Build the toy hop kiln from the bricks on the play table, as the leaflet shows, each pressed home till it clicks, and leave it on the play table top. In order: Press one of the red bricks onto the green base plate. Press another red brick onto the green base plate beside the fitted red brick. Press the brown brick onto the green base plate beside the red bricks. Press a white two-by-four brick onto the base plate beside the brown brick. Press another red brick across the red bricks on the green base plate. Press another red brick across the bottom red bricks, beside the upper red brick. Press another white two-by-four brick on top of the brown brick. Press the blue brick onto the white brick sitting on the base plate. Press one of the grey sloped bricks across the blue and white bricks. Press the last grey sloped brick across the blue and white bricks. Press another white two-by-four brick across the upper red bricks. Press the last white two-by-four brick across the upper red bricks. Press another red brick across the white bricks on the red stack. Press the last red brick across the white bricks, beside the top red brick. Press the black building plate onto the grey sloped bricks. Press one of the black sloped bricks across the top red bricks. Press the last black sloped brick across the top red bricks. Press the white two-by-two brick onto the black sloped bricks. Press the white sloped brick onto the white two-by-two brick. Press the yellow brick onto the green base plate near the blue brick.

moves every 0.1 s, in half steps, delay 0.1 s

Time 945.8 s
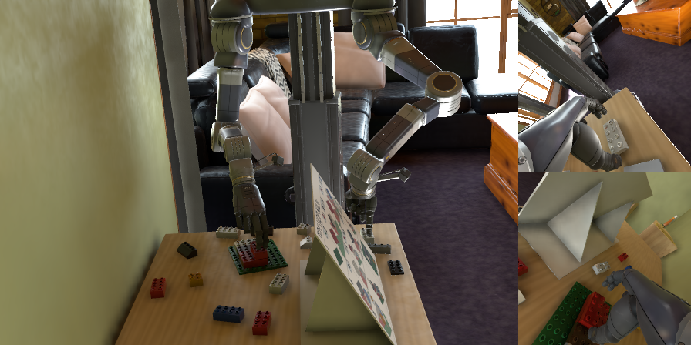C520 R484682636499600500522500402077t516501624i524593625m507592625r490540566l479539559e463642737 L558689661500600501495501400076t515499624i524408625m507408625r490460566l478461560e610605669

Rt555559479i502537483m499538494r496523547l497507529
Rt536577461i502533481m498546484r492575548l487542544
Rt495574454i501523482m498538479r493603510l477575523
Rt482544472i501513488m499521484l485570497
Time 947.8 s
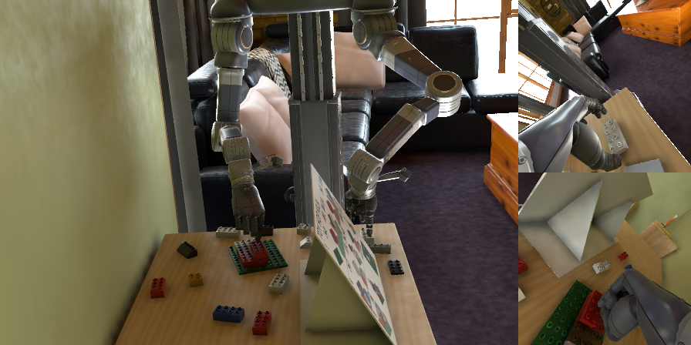C520 R484683637499600500522500402000t521544580i517548624m506544575r490540566l477538560e464642738 L558689661500600501495501400076t515499624i524408625m507408625r490460566l478461560e610605669

R499508504
R500508503
R499508502
R499508502
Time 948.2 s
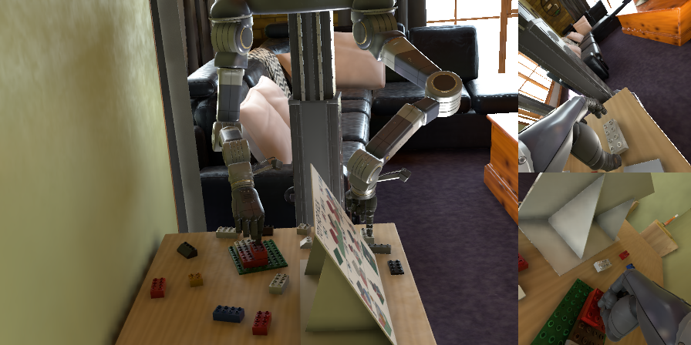C520 R484685637499600500522500402000t521544580i517548624m506544575r490540566l477538560e464642738 L558689661500600501495501400076t515499624i524408625m507408625r490460566l478461560e610605669

R499510502
R500514503i500499500
R499522504
R501530506i500502501
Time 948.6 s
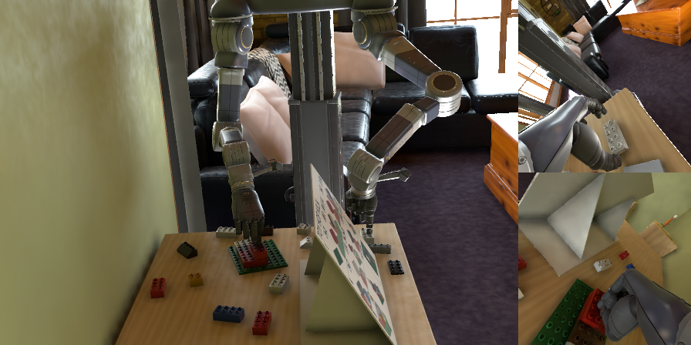C520 R484686636499600498522499402000t521544580i518545624m506544575r490540566l477538560e464642738 L558689661500600501495501400076t515499624i524408625m507408625r490460566l478461560e610605669

R500534507
R499536509
Ri499506502
hold
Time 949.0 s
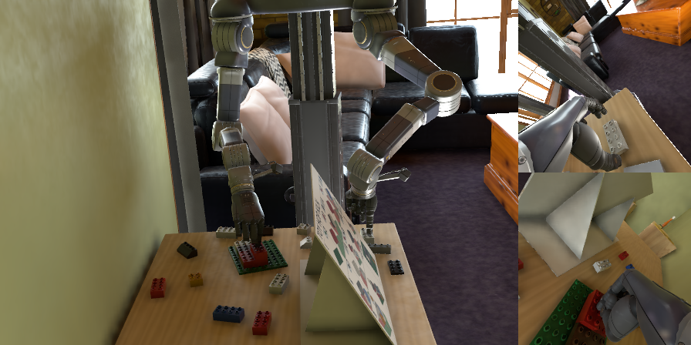C520 R483687635500600497522497402000t521544580i519541622m506544575r490540566l477538560e464642738 L558689661500600501495501400076t515499624i524408625m507408625r490460566l478461560e610605669

Ri498510504
Ri498512504
Ri497513505
Ri497514505
Ri497514505
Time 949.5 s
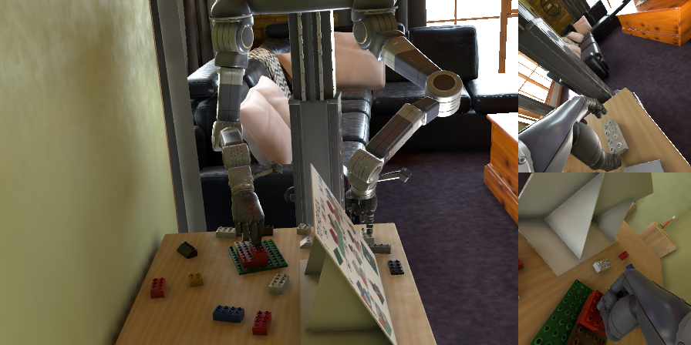C520 R483687635500600497522497402000t521544580i518542622m506544575r490540566l477538560e464642738 L558689661499600501495501400076t515499624i524408625m507408625r490460566l478461560e610605669

Ri497515505
hold
R499524514i497516505
R499514519i497517505
R497508520i497516504
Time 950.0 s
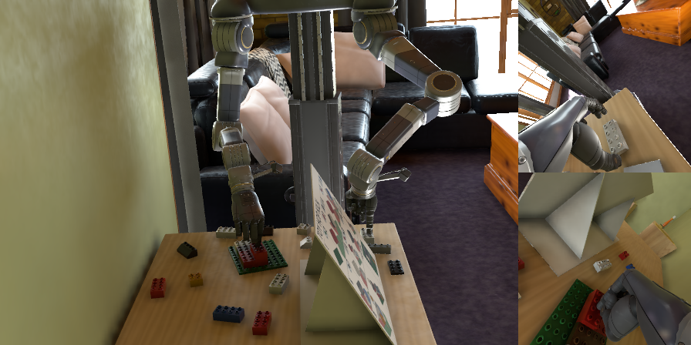C520 R483686636500600498522498402000t521544580i518544623m506544575r490540566l477538560e464642738 L558689661500600501495501400076t515499624i524408625m507408625r490460566l478461560e610605669

R496504519
R497498515i498511502
R497492510
R498484506i499507501
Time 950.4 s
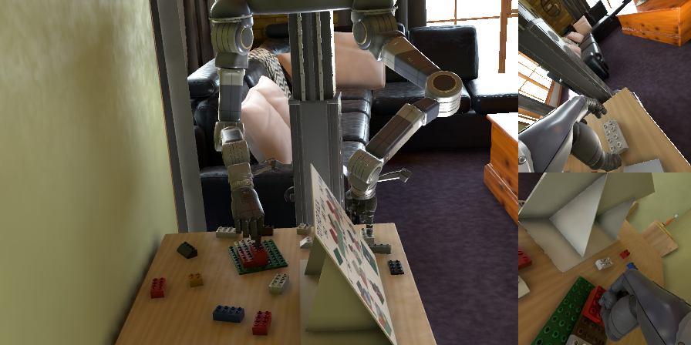C520 R483686639499600499522500402000t521544580i516554626m506544575r490540566l477538560e465643741 L558689661500600501495501400076t515499624i524408625m507408625r490460566l478461560e610605669

R498480503i500499500
R493486500i501494499
R485496494i501493498
R466500482499502502500
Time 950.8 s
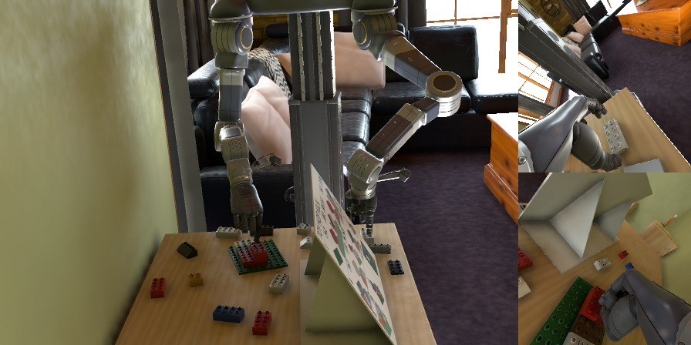C520 R482683639499600500522500402000t521544580i516553626m506544575r490540566l477538560e465643741 L558689661500600501495501400076t515499624i524408625m507408625r490460566l478461560e610605669

R444500471499506504500
R422500461499506504500i500499500
R407500452499506504500e457484454
R402504448499508504500e452478450
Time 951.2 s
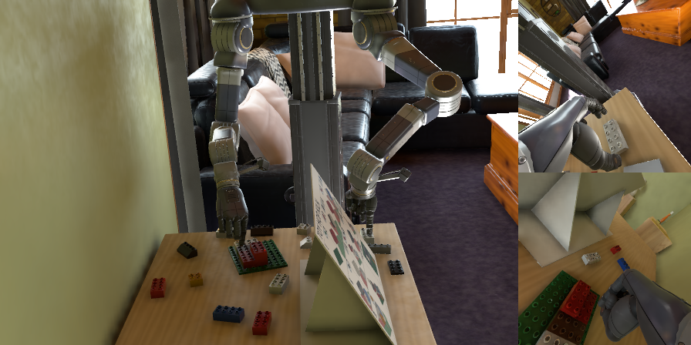C520 R471683633497600500519500402000t521544580i517549625m506544575r490540566l477538560e461641735 L558689661500600501495501400076t515499624i524408625m507408625r490460566l478461560e610605669

R402508448499508504500
R401512450498508506500
R401514450498508506500
R403516449498508506500
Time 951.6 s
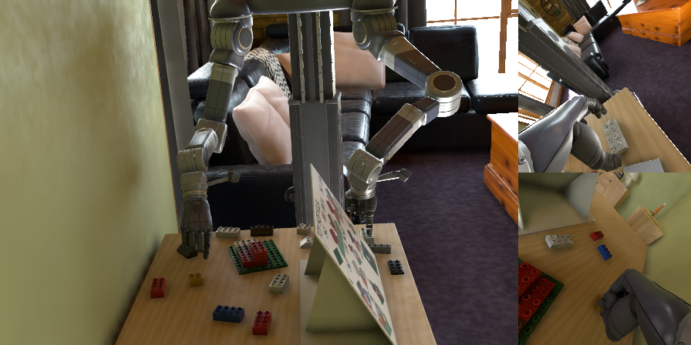C520 R448685621493600500513501401000t521544580i517548625m506544575r490540566l477538560e451636724 L558689661500600501495501400076t515499624i524408625m507408625r490460566l478461560e610605669

R409514451498508506500
R423512459498506506500
R442508470498504506500
R466504485
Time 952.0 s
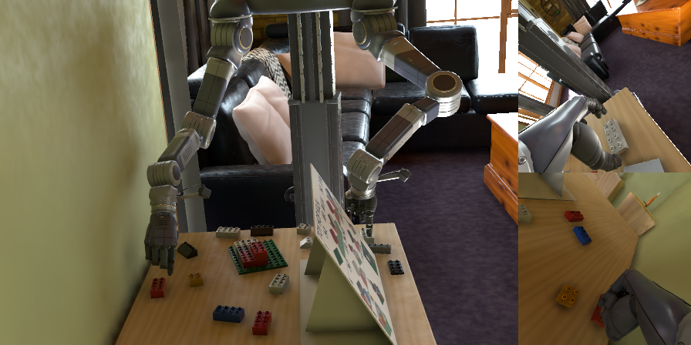C520 R428688610489599500507501400000t521544580i517548625m506544575r490540566l477538560e444627711 L558689661500600501495501400076t515499624i524408625m507408625r490460566l478461560e610605669

R486500495499502502500
R497500500
hold
hold
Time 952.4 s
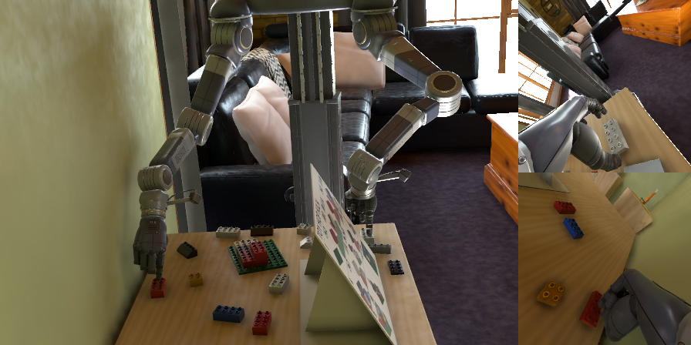C520 R423689607488599500506500400000t521544580i517548625m506544575r490540566l477538560e443624708 L558689661500600501495501400076t515499624i524408625m507408625r490460566l478461560e610605670

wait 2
Rt500500502i500503501
Rt499499515i499517504m500501511
Rt497483537i501533504m499514534
Rt495455540i504545500m499536546l501501500
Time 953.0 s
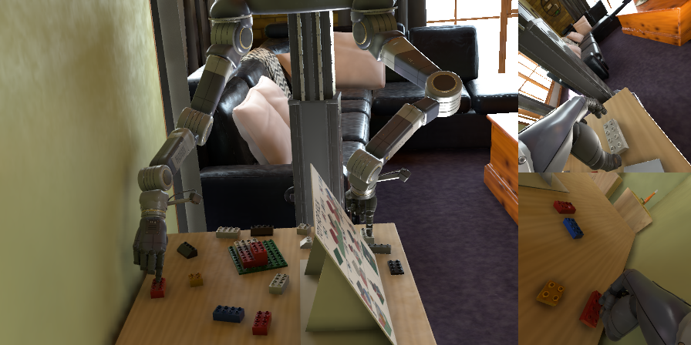C520 R423689607488599499506500400000t521544585i517554626m506543578r490540566l477538560e443624708 L558689661500600501495501400076t515499624i524408625m507408625r490460566l478461560e610605670

Rt496449525i505538497m501557535
Rt498463506i506524496m501547515
Rt499483498i504512497m501527502l501500500
hold
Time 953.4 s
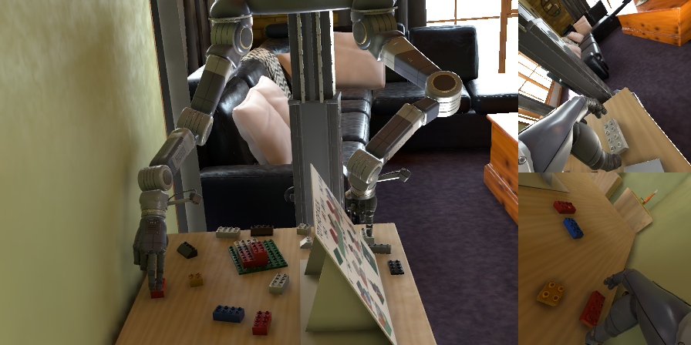C520 R423689607488599500506500400095t516492624i523602625m506601626r490540566l478539560e443624708 L558689661500600501495501400076t515499624i524408625m507408625r490460566l478461560e610605670

Rm500503499
Rt500510501i500492500m500492499
Rt500511501i500488501m500488500
Rt500506500i500493500m500489500
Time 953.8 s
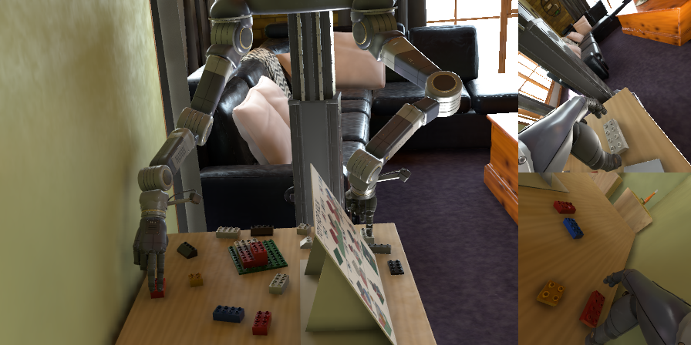C520 R423689607488599499506500400090t515495624i524599626m506601625r490540566l479539560e443624708 L558689661500600501495501400076t515499624i524408625m507408625r490460566l478461560e610605670

R499500504t500504500i500496500m500495500
R499504504t500504501
R499510504498502499500t500513501i500494500m500495500r500500498l500500498
R499514504t500503500i500499500m500498500r500500499l500500499
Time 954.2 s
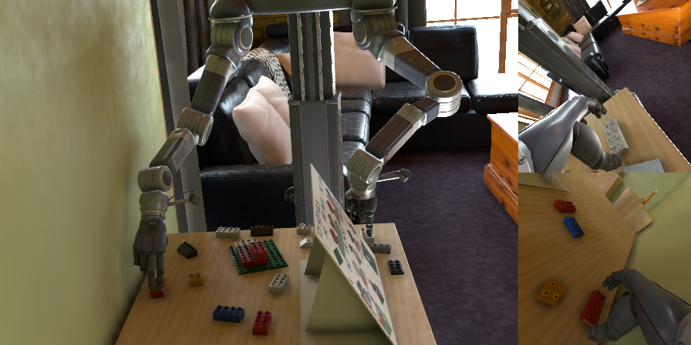C520 R423690608488599499506500400076t515502625i524592626m506593625r490540566l479539560e443624708 L558689661500600501495501400076t515499624i524408625m507408625r490460566l478461560e610605670

R499516504t500508500i500497500m500495500r500501498l500500499
R502514501t500494499i500503500m500502500r500500501l500500501
R502514501i500502500
R499510502t500502500i500496500m500495500
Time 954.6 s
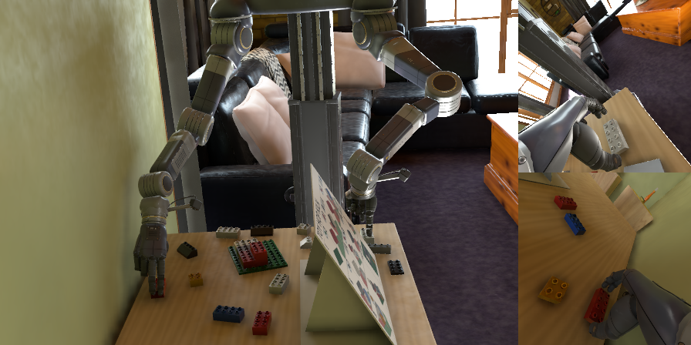C520 R423694608488599499505500400070t515505625i524591626m506590625r490540565l478539559e444624707 L558689661500600501495501400076t515499624i524408625m507408625r490460566l478461560e610605670

R500504503t500504500i500496500m500495500
Ri500496500m500495500
Rt500503500i500496500m500495500
R500500503t500503500
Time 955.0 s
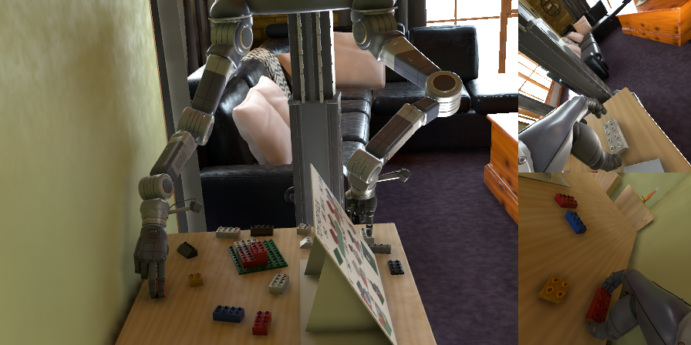C520 R423695608488599499505500400064t515508625i524587626m506586625r490540566l478539559e444623707 L558689661500600501495501400076t515499624i524408625m507408625r490460566l478461560e610605670

Rt500499500i500496500m501500500
R500498503i500496500
Rt500506500i500498500m500496500
Rt501522498i499493499m499489498r500501498l501500498
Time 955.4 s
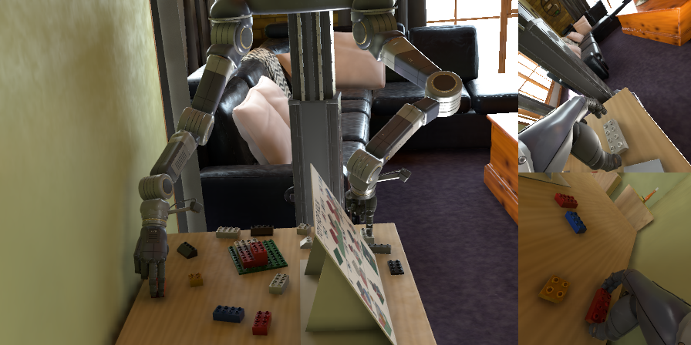C520 R423695608488599499505500400062t515507625i524583626m507585625r490540566l478539559e444623707 L558689661500600501495501400076t515499624i524408625m507408625r490460566l478461560e610605670

Rt502534494i499487498m499484496r500500497
R502494504t502535493i499484498m500483496r500500497l501500497
R505486504t502536492i499481498m500481496r500500497
R517472510500498500500r500500497l501500498
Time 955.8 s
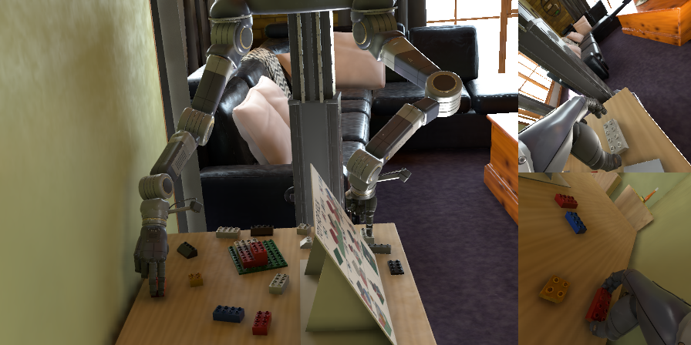C520 R423695608488599499505500400058t516510625i524583625m506583625r490540563l479539557e444624707 L558689661500600501495501400076t515499624i524408625m507408625r490460566l478461560e610605670

R538452523500496500500r500500497l500500498
R563446536500494500500m499481495r500500497l500500498
R587450547500492500500
R603466556502490501500r500501497l500501498
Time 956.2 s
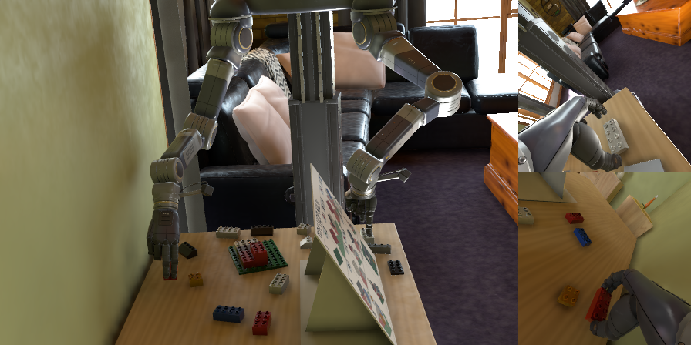C520 R433685613488599498509499400057t515510625i524583625m506583625r491540559l479539554e446630715 L558689661500600501495501400076t515499624i524408625m507408625r490460566l478461560e610605670

R609486557503490500500
R610498556501490498500e535528550
R606500555500490500500r499501499l500501499
R594500551500490500500
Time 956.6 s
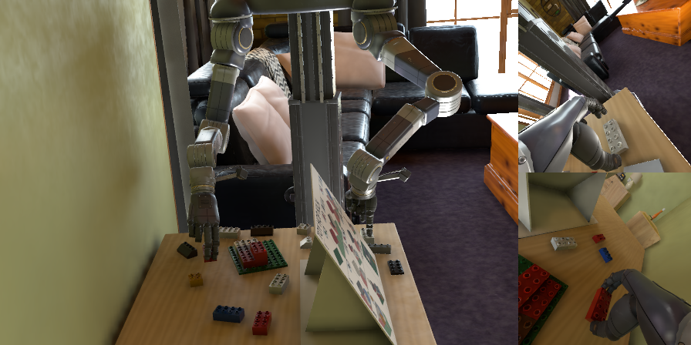C520 R454682624488599498515500401057t515510625i524583625m506583625r491541557l479540552e454638728 L558689661500600501495501400076t515499624i524408625m507408625r490460566l478461560e610605669

R581500545501492498500
R564500534501494498500r500502499l500501499
R545500523
R527500514500496500500
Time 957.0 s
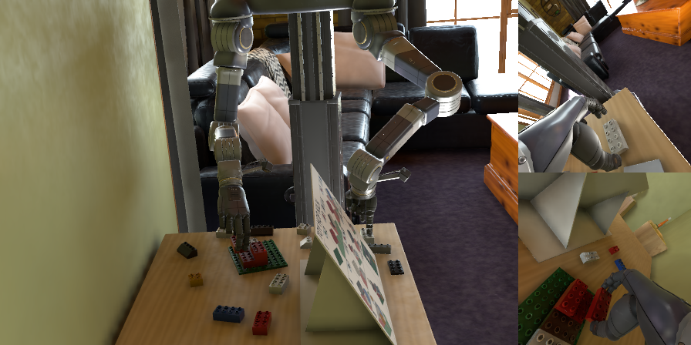C520 R474682634488599497521500402057t515510625i524583625m506583625r490543556l478542551e461641736 L558689661500600501495501400076t515499624i524408625m507408625r490460566l478461560e610605669

R511500508
R504500505
hold
hold
hold
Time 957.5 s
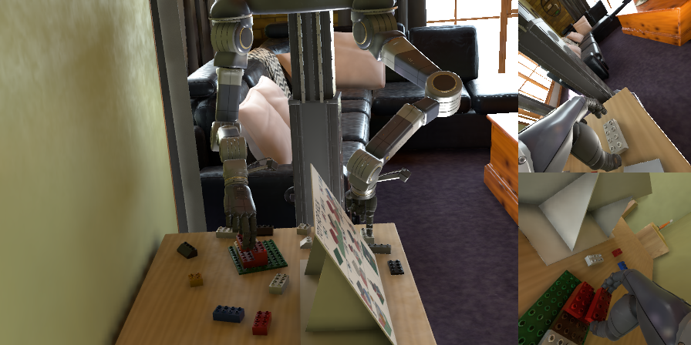C520 R476682635488599497523500403057t515510625i524583625m506583625r490543556l478542551e463642738 L558689661500600501495501400076t515499624i524408625m507408625r490460566l478461560e610605669

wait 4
R502508501
R503518500
R503520500
R503518502500500500500
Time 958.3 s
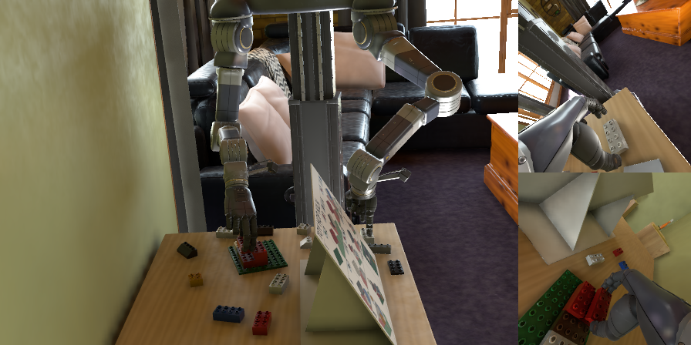C520 R476684635488599497523500403057t515510625i524583625m506583625r490543556l478542551e463642738 L558689661500600501495501400076t515499624i524408625m507408625r490460566l478461560e610605669

R502514504
R502508501
R500504500
R499504502
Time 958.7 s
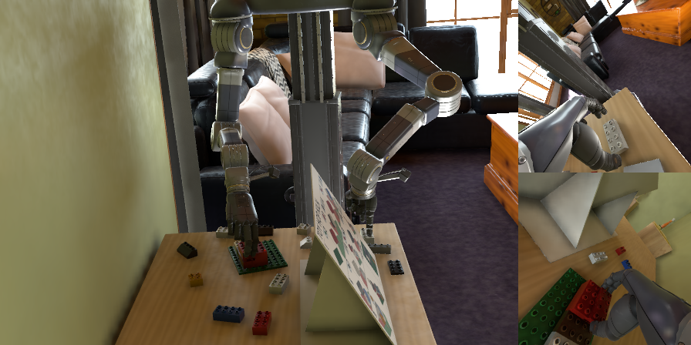C520 R477687635488599497523500403057t515510625i524583625m506583625r490543556l478542551e463642738 L558689661500600501495501400076t515499624i524408625m507408625r490460566l478461560e610605669

hold
R498500503
hold
R499500504
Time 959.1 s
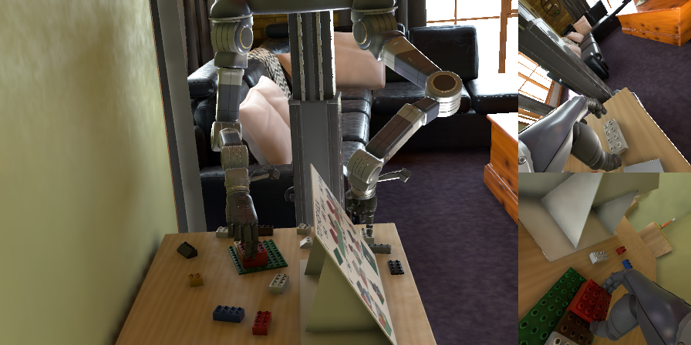C520 R477688635488599497523500403057t515510625i524583625m506583625r490543556l478542551e463642738 L558689661500600501495501400076t515499624i524408625m507408625r490460566l478461560e610605669

R502500504
hold
R502504501
R500510500
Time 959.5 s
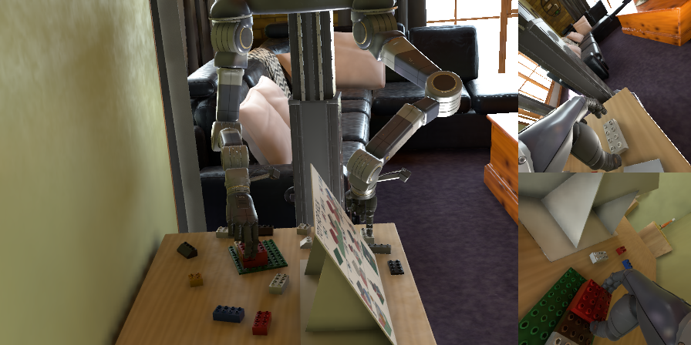C520 R477688635488599497523500403057t515510625i524583625m506583625r490543556l478542551e463642738 L558689661500600501495501400076t515499624i524408625m507408625r490460566l478461560e610605669

R499518502
R499526502
R499530502t502537492i498483498m500483497
R498530503
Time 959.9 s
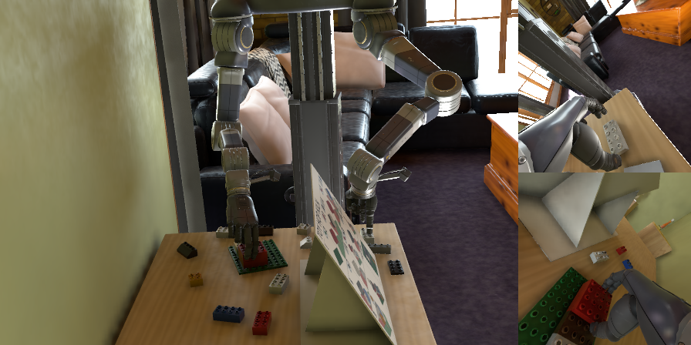C520 R477689635488599496523499403058t515509624i523581625m506581625r490543556l478542551e463642738 L558689661500600501495501400076t515499624i524408625m507408625r490460566l478461560e610605669

hold
R498528506
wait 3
R496518505t501520498i500492499m500492498 L498504499
R496510505t501500500i500499500m500499500 L500510497
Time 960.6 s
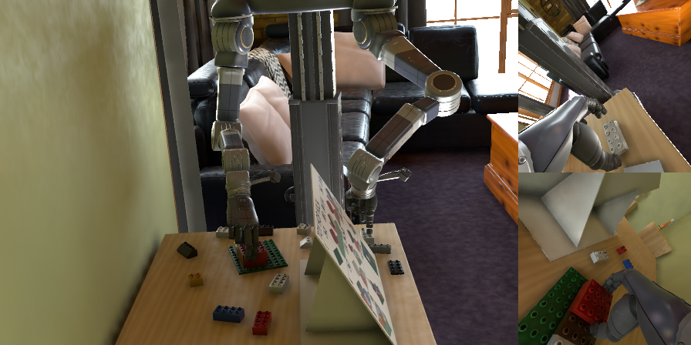C520 R477690635488599496523499403058t514508624i523580625m506580625r490543556l478542551e463642738 L558689661499600501495501400076t515499624i524408625m507408625r490460566l478461560e610605669

R498504503t500498500i500501500m500501500 L498520499500498500500
R499500504t500498500i500502500m500502500 L497526500t500495500i500505500m499504500
R498496506t500497500i500504500m500504500 L499520502t500494500i500506500m499505500
R498494506t500495500i500508500m500508500r500499502l500499501 L500512503t500494500i500506500m500505500
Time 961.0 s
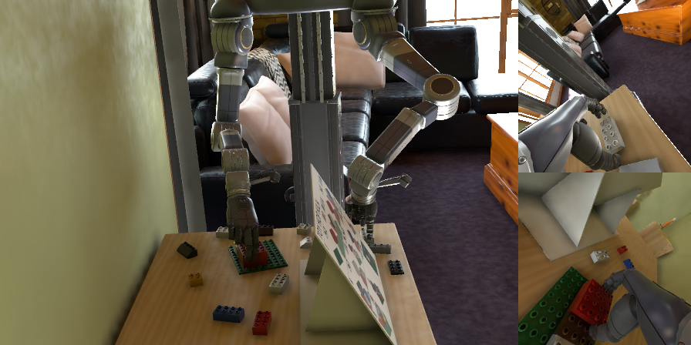C520 R477690635488599497523500403062t514505624i523582625m506582625r490543556l478542551e463642738 L558693660499600501496501400076t515499624i524408625m507408625r490460566l478461560e609607670

R498490503t500495500i500509500m500509501r500496504l501497503 Lt500495500i500506500m500505500
R498482503t501497500r500499505l500499504 L500500503t500495500i500506500m500505500
R486462509t501500500i501502500r500499503l500499503 Lt499500500i500501500m500505500
R470442520502498497500r500500502l500501504 Lt500499500i500501500m500501500
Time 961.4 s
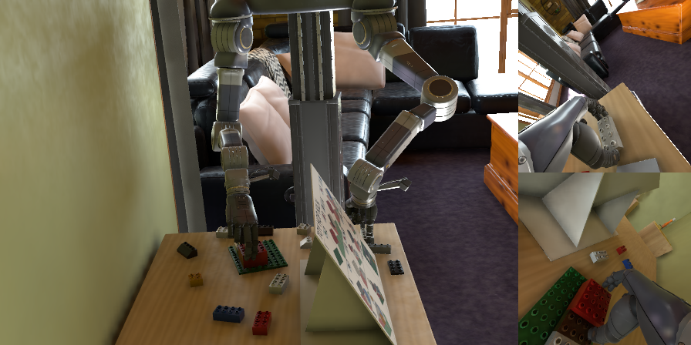C520 R477688635488599497523500403077t515500624i523592625m506592625r490540560l478540554e464642739 L558695660499600501496501400061t515492624i524416625m506415625r490460566l478461560e608608670

R452424535502498494500r500500502l501499504 Lt501486499i499507500m500505499r500500499l501500499
R435414549502498494500r500500502l501499504 Lt502472497i499513499m500511498r500500497l501500497
R421410557503496492500r500500502 Lt503463493i499518498m500516496
R416410557504496491500r500500502 Lr500500497l501499497
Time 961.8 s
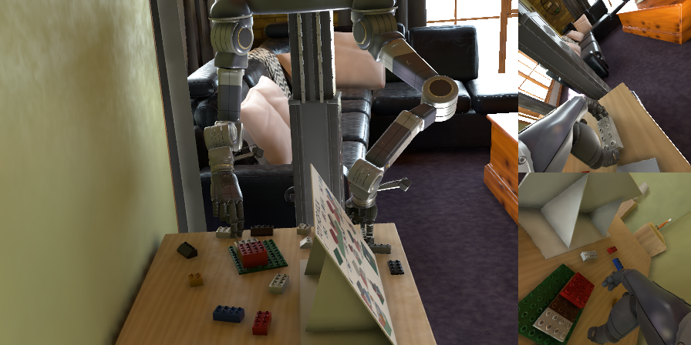C520 R467672642492600498524500403077t515501624i524592625m506593625r490541563l479539559e465643742 L558695660499600501496501400059t515491624i524417625m506417625r490460565l479461558e608608670

R418410554504496491500r500500502 L495494504500496500500t502464492i498520497m499518496r500500497l501499497
R425410552503496492500r500500502 L482482507500490500500
R443420540502498494500e451488479 L458462517500476500500r500500497l500500498e507494498
R463432527 L433442528500460500500e510494503
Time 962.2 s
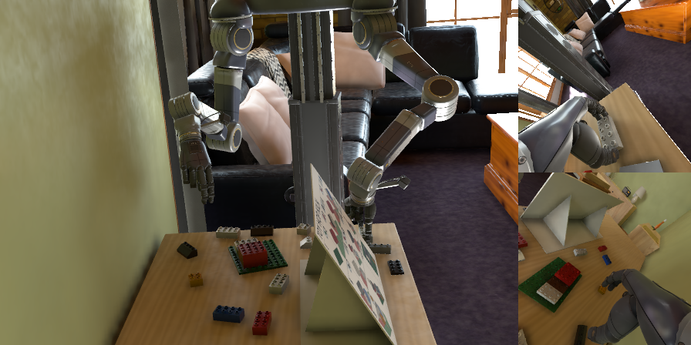C520 R449652654498600499527500404077t515501624i524592625m506593625r490541565l479539560e460642741 L556693661499600501499501400057t515490624i524417625m506417625r490460561l479460555e608608670

R481456516 L408436534500444500500t503464492r500499497l500500498e509504509
R492478507501498498500 L392442535500434500500e501512508
R498492503 L387460529500428500500e491522509
R500496500 L385480518500426500500r500499499l500499499e481526509
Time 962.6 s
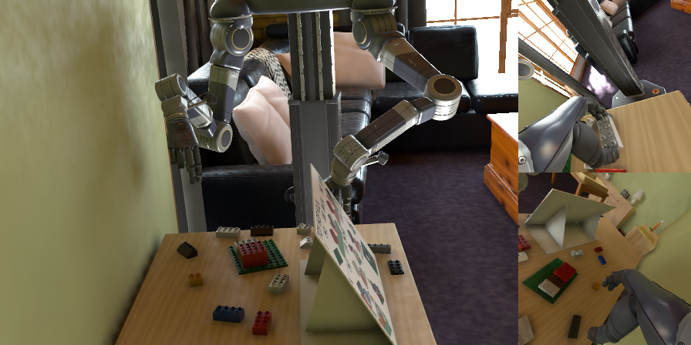C520 R444642658500600500528500404077t515501624i524592625m506593625r490541566l479539560e453640738 L537681667500600500538500408057t515490624i523417625m506417625r490459558l479460552e610608671

L388494505499428502500e471526506
L391500490499428502500e463524500
L392500475499426502500r499499499l500499499e455520494
L394500462499428502500e447514488
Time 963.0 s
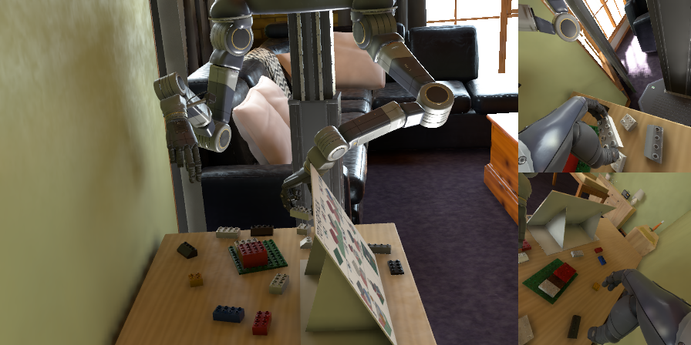C520 R444642658500600500528500404077t515501624i524592625m506593625r490541566l479539560e453640737 L512678668500600500581500442057t515490624i523417625m506417625r490459557l478459552e604613672

L399500451499430502500e440508484
L407502444499432502500e436504483
L420502444499442502500
L435502450497452500500
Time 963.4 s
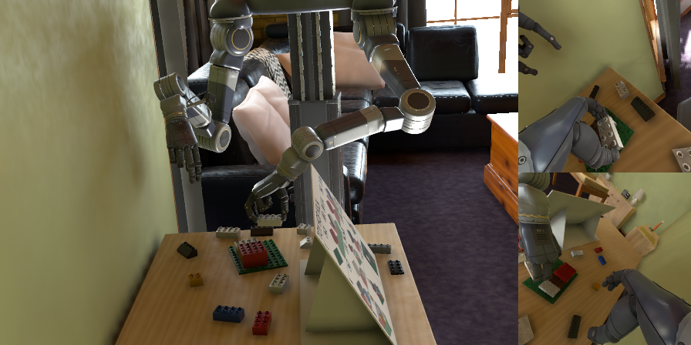C520 R444642658500600500528500404077t515501624i524592625m506593625r490541566l479539560e453640737 L490678658500600501600500491057t515490624i523417625m506417625r490458556l478458551e591615668

L453508463497464500500
L469516475497476500500
L483520485497486500500
L495516494497494500500
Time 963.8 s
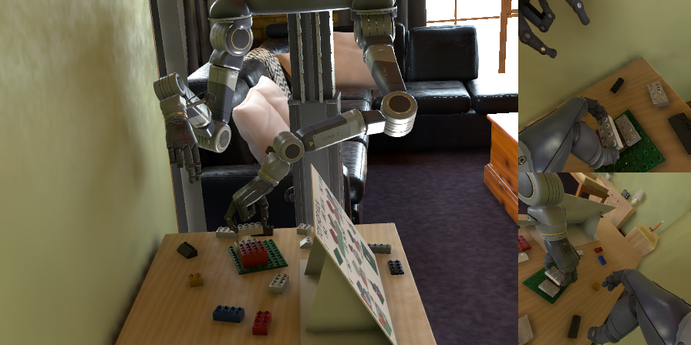C520 R444642658500600500528500404077t515501624i524592625m506593625r490541566l479539560e453640737 L479679650500600501598500518057t515490624i523417625m506417625r490458556l478458551e580616668

L501508498
hold
L502500501
hold
hold
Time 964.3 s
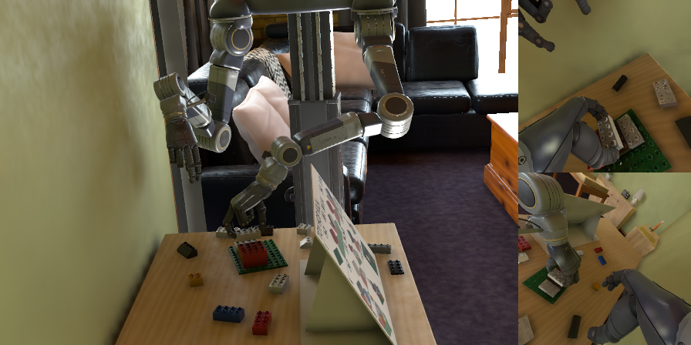C520 R444642658500600500528500404077t515501624i524592625m506593625r490541566l479539560e453640737 L478682648500600500598500522057t515490624i523417625m506417625r490458556l478458551e579617668

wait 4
L503498502500498500500
hold
hold
hold
L500506503500498500500
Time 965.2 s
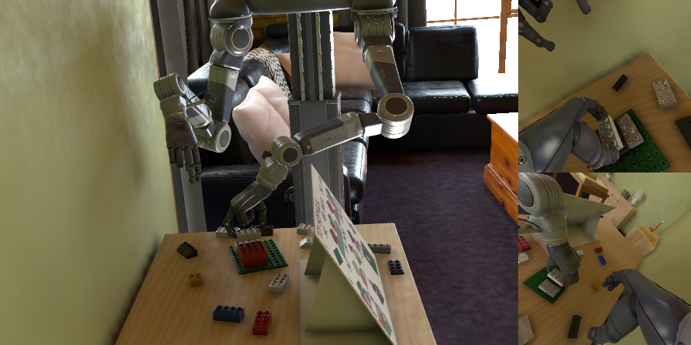C520 R444642658500600500528500404077t515501624i524592625m506593625r490541566l479539560e453640737 L478682649500600500597500523057t515490624i523417625m506417625r490458556l478458551e579617668

L499516502
L499518502502498501500
L502516501
L503514500
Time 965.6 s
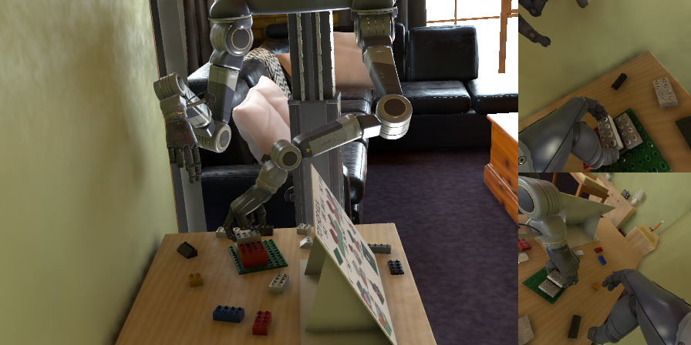C520 R444642658500600500528500404077t515501624i524592625m506593625r490541566l479539560e453640737 L477684649500600500597500524057t515490624i523417625m506417625r490458556l478458551e578618669

L503510500
L502506501t502464492r500499500
hold
L502500501
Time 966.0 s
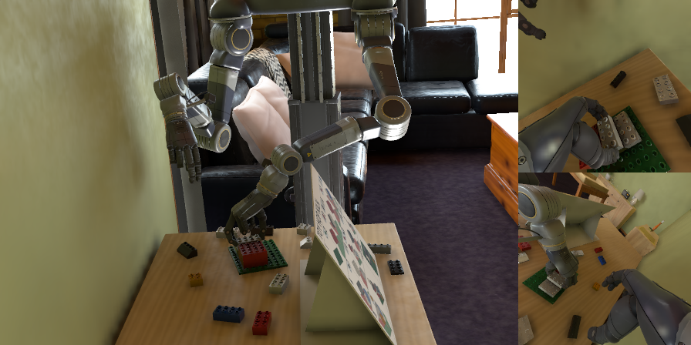C520 R444642658500600500528500404077t515501624i524592625m506593625r490541566l479539560e453640737 L477688648499600501597501524057t515490624i523417625m506417625r490458556l478458551e577619670

L503500500
hold
L503500502
hold
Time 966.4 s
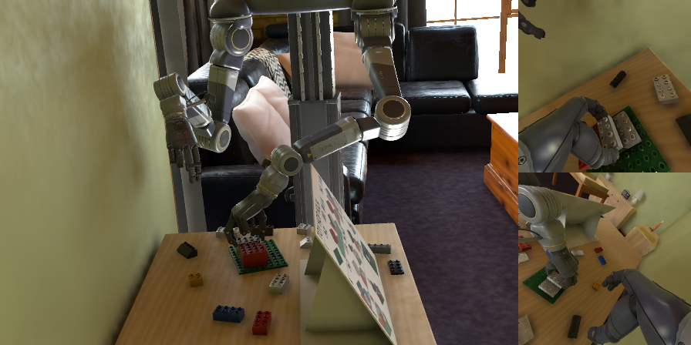C520 R444642658500600500528500404077t515501624i524592625m506593625r490541566l479539560e453640737 L477688648499600501597501524057t515489624i523417625m506417625r490457556l478458551e577619670

L502500504
L500504503
L502510501
L502516501
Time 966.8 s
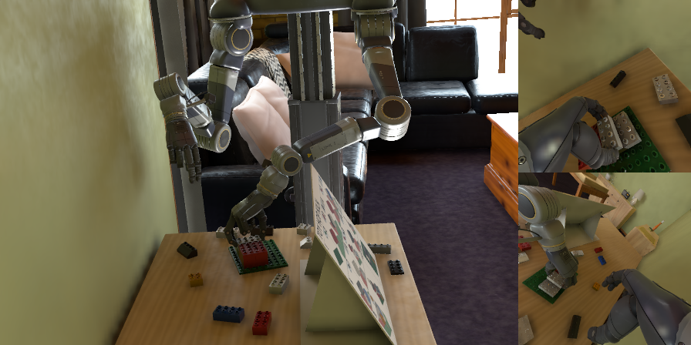C520 R444642658500600500528500404077t515501624i524592625m506593625r490541566l479539560e453640737 L477688648499600500597501524057t515490624i523418625m506417625r490457556l478458551e577619670

L502524501
L503528502e492502501
L503530502
L503528502
